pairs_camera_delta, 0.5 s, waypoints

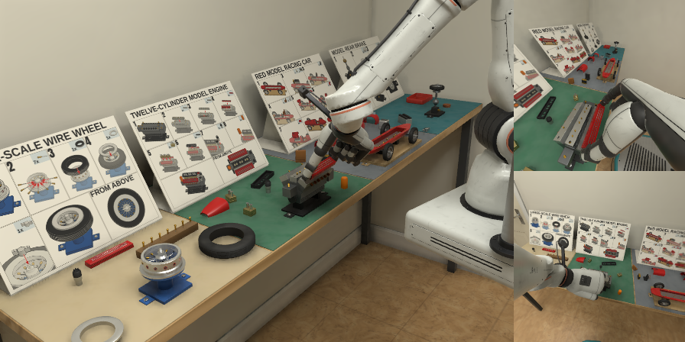R 171 -18 1364, -35 69 63, 63 -33 71, 80, tips 21 -3 177, 21 132 179, 9 64 89, -15 61 79, -31 59 72. Base. Camera 641, -5 -92 -38

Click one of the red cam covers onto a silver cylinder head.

position x=-3 y=+5 z=+6 rotation rx=-1.1 ry=+0.4 rz=+0.7 grip=-15 thumb thumb_x=+1 thumb_y=+24 thumb_z=+1 index index_x=+1 index_y=-23 index_z=+1 middle middle_x=+0 middle_y=+0 middle_z=+0 ring ring_x=+0 ring_y=+0 ring_z=+0 little little_x=+1 little_y=+0 little_z=+0
